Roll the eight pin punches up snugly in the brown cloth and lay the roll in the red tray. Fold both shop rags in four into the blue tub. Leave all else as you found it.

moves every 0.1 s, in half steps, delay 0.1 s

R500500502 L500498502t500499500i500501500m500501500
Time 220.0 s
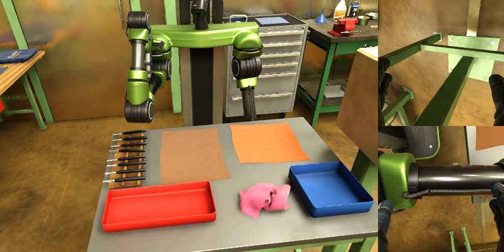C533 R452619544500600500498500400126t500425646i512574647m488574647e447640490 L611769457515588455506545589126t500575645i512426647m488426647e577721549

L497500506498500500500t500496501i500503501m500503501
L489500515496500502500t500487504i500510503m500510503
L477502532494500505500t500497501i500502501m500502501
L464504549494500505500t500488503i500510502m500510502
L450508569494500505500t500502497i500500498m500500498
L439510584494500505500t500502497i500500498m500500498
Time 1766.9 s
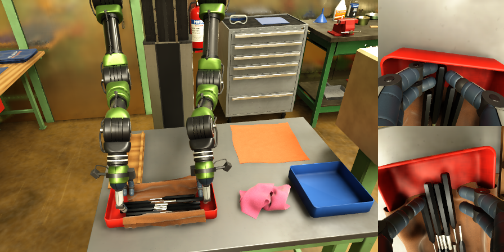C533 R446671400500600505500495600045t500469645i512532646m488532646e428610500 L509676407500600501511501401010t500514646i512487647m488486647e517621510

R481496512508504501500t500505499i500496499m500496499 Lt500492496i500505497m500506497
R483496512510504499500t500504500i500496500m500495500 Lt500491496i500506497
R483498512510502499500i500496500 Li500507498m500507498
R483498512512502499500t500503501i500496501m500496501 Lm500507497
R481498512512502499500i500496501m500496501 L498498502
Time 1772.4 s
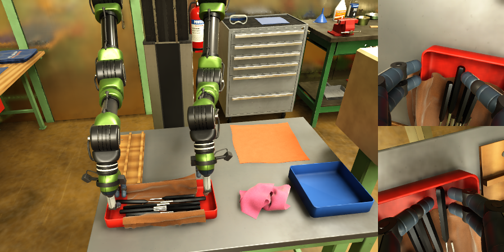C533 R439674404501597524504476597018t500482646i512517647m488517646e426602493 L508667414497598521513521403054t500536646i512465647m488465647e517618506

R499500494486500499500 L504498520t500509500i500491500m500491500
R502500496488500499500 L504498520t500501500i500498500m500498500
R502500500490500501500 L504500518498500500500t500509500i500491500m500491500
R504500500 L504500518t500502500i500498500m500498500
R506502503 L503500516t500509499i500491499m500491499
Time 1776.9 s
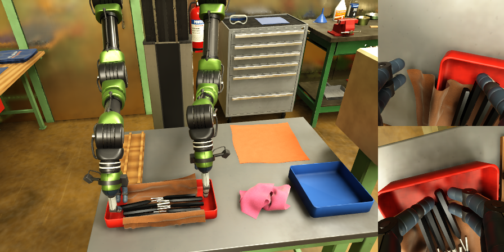C533 R441674399501599512504488599017t500483646i512517647m488516646e427605495 L507671421498598521513521403095t500557645i512444647m488445647e518623512

hold
R500492502t500498500i500501500m500502500 L500498500t500499500i500501500
R502488502502498500500t500497500i500502500m500503500 L500496500i500499500
R504480500 L498492498498500500500t500495500i500502500m500503500
R508474499t500497500i500503500m500503500 L498490496t500499500i500499500m500500499
R510474499502498500500 L495488494t500496500i500503500m500503500
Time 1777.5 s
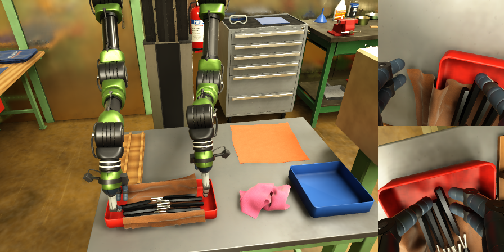C533 R442672399501599513503487599022t500480646i512519647m488519646e427604495 L507670421498598521513521403092t500554645i512445647m488446647e518623512

R512476499502498500500t500496500i500504500m500504500 L495486492498500500500t500501500i500502500m500501500
R512482499t500496500i500504500m500504500 L495486490
R512488501502498500500 L495484490t500501500i500501500
R512492503502498500500t500495500i500505500m500505500 L495486488498500500500
R512494505 L493486489t500499500i500499500m500501500
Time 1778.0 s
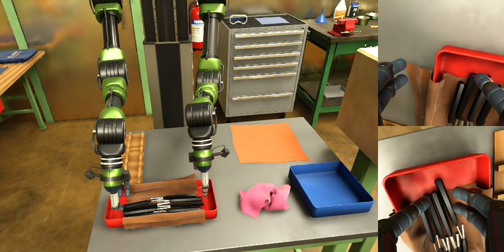C533 R444668398501599514502486599032t500475646i512524647m488524647e428602493 L507668419497598520513520403091t500554645i512447647m488447646e517622511

R514494505502498500500t500494500i500506500m500506500 L493490489t500495500i500502500m500504500
R514494505502498500500t500497500i500504500m500503500 L493492489t500498500m500502500
R514494505504498500500t500494500i500506500m500506500 L493494491498500500500t500496500i500503500m500503500
R516496505t500497500i500504500m500504500 L493496491496500500500t500501500m500500501
R516496505502498500500t500494500i500506500m500507500 L491498491t500501500m500500501
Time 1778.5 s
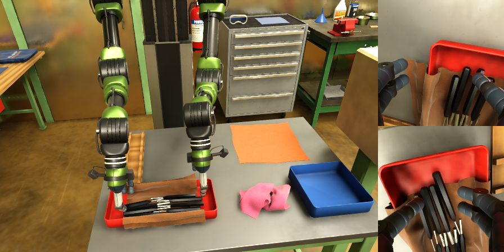C533 R447668399500599516501484599046t500467646i512531647m488531647e429600492 L505666416497598519512519403084t500551645i512449647m488450646e517620508

R517496507502498500500t500497500i500503500m500504500 L491498491496500498500t500501500m500501500
R515496507t500493500i500507500m500507500 L489498491496502498500m500501500
R515496509502498500500t500497500i500504500m500503500 L489498491496502498500t500499500i500501500
R515498509502498500500t500493500i500507500m500507500 L487498489496502500500t500496500i500503500m500501500
R517498509t500496500i500504500m500504500 L487498489496502500500t500499500i500502500
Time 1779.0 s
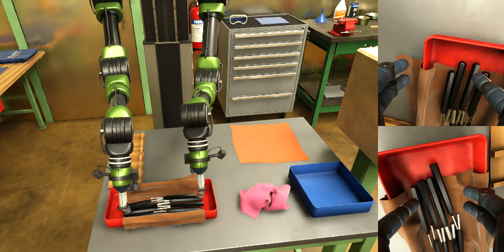C533 R450667399500599517500483599060t500461646i512538647m488538647e431599491 L503666414498599516512516402084t500551645i512450647m488450647e516619507

R517498509t500492500i500508500m500508500 L485500489496500500500t500496500i500502500m500503500
R517496509t500496500i500504500m500504500 L485500489496500500500t500499500i500499500m500499500
R517496511t500493500i500508500m500508500 L485500491496500500500t500501500i500501500m500501500
R519498512498500500500t500496500i500504500m500504500 L485500491494502499500t500501500
R519500514t500492500i500508500m500508500 L485500491
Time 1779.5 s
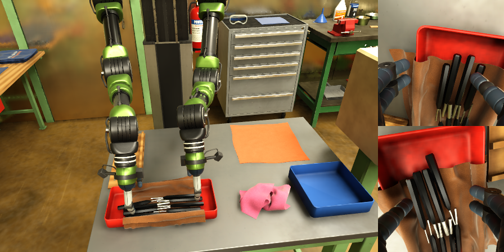C533 R454667400500598518499482598079t500452646i512547647m488547647e432599492 L501667411498599514511514402081t500549645i512451647m488451647e514618506

R519500514t500495500i500504500m500504500 L485500489496502498500t500499500i500500499m500499500
R519498514498500500500t500492500i500508500m500508500 L487498489496502500500t500496500i500503500m500502500
R519498514t500495500i500505500m500505500 L487498489496502500500t500499500i500501500
R519500514t500493500i500508500m500508500 L487500491496502500500t500496500i500503500m500503500
R517500515498500500500 L487500493496500500500t500499500i500501500m500499500
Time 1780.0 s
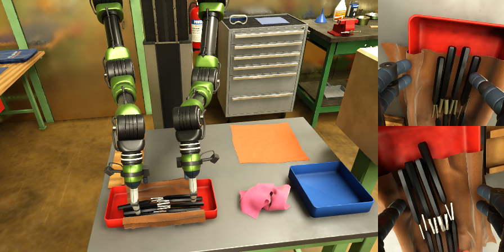C533 R458668402500599516499484599097t500442646i512556647m488556647e434601494 L498667408499599511510511401077t500547645i512453647m488453647e513617505

R515502515t500493500i500507500m500507500 L487500493496500498500t500501500m500501500
R513500513496500500500t500495499 L487500493494500499500t500501500
R509500509t500493499i500507499m500507499 L488500495
R507500507 L490502495494502501500m500499500
R503502506t500497500m500503500 L490502495i500501500m500501500
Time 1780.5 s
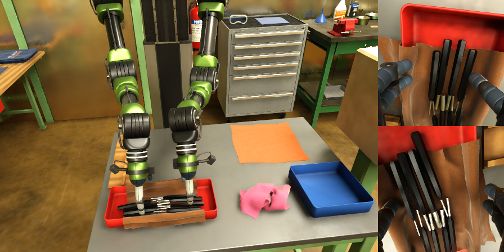C533 R461668404500599515499485599116t500433645i512566647m488566647e435604497 L495667407499600508510508401076t500547645i512454646m488454647e512616505

R500506504i500501500m500501500 L490504495494502501500m500500499
R500508502 L490506495t500496500i500503500m500503500
R500512502 L490506495494502499500t500499500i500501500m500500499
R500512502 L492506495m500501500
R498514502502500500500 L492506497494500499500
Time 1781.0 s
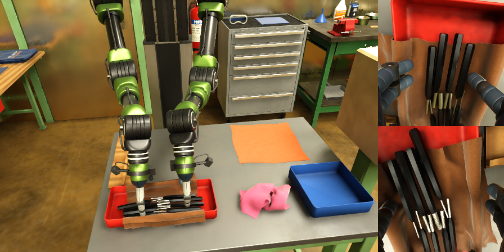C533 R461670404500599515499485599120t500431645i512568646m488568647e436604497 L493669405499600505508505400072t500545645i512456646m488455646e511616505

R498514502 L492506497494500501500
R498512502 L492506499494500501500t500499500i500501500m500501500
R500510502 L494506499494502501500
R500506502 L496508500
R498504504 L498508500496502498500
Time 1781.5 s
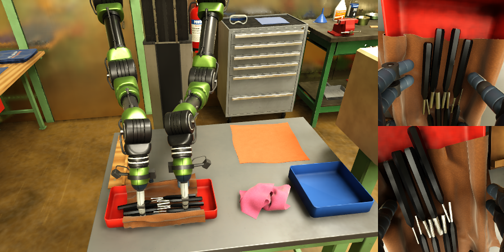C533 R461673404500599516499484599120t500431645i512568646m488568647e436602496 L492670404500600501508501400072t500545645i512456646m488456646e511617505

R499502506 L498506502
R497500510 L500508502
R497498512 L500508502
R497498514 L500508502
R497498516 L500508502
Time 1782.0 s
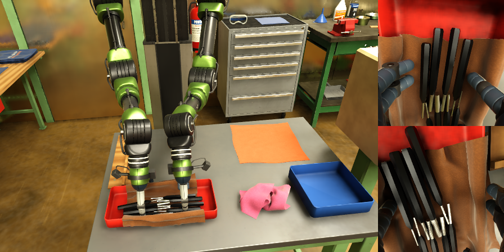C533 R461673405500599515499485599120t500430645i512568646m488568647e436604496 L492672404500600500507500400071t500545645i512456646m488456646e511617506

R499500514 L500508502
R499498512t500502500i500499500m500499500 L500508502
R499494508 L500508502
R498490504502500500500t500502501 L498508502
R498482502t500505502i500497501m500497501 L498508502
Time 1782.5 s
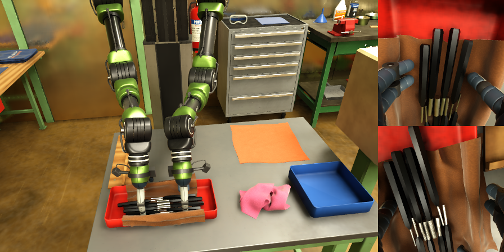C533 R460673407500599515499485599119t500431645i512567647m488567647e435606499 L492674404500600500507500400071t500545645i512456646m488456646e511617506

R500476500t500502500i500499500m500499500 L498506502
R500474498t500505501i500497501m500497501 L500504502
R500476498t500507501i500495501m500495501 L500504504
R500480498t500499500i500501500m500501500
R500484498498500500500t500502500i500498500m500498500 L500502504t500499500i500501500m500501500
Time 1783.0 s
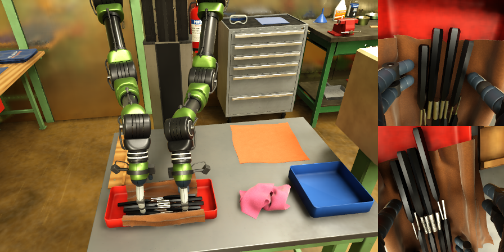C533 R460669406500599516499484599108t500438647i512563648m488563648e435605498 L492676404500600500507500400071t500545645i512456646m488456646e510617506

R500488496496500500500t500500499i500499499m500499499
R500490496494500501500t500502499i500493499m500493499
R499492494t500502499i500497499m500497499 Lt500495500i500504500m500504500
R499492494494500501500t500504500i500496500m500496500 Lt500490499i500507500m500507500
R499492492t500504500i500495500m500495500 Lt500488499i500510500m500510500
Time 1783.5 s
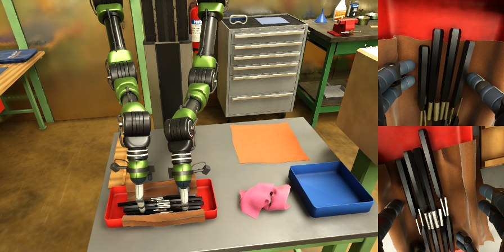C533 R461667405500599514499486599102t500439646i512558647m488558647e435606498 L492676404500600500507500400066t500542645i512459646m488458646e511617506

R499494494494500499500t500505500 Li500507500m500507500
R499494494t500504500i500495500m500495500 Lt500498500i500502500m500502500
R499496494494500499500t500504500i500495500m500495500 L500500502t500503501i500498500m500499500
R499498494494500501500t500505500i500495500m500495500 Lt500506501i500496500m500496500
R499502494492500501500i500495500m500495500 Lm500497500
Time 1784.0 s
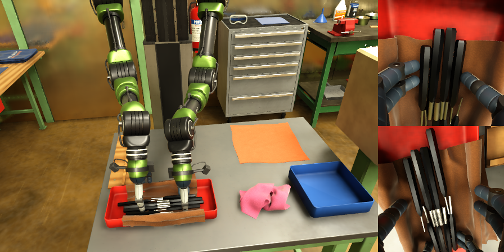C533 R461667403500599510499490599088t500446646i512551647m488551647e435606498 L492676404500600500507500400056t500536645i512464647m488463646e511617506

R499506494490500501500t500505500i500495500m500495500 Li500498500
R499508494490500499500t500505500i500495500m500495500 Lt500501500i500501500m500501500
R500512496490500499500t500505500i500495500m500495500 Li500501500m500501500
R500514496492500501500t500505500i500495500m500495500 L498498502t500499500
R498514496492500501500t500505500i500496500m500496500 Lt500495499i500504500m500504500
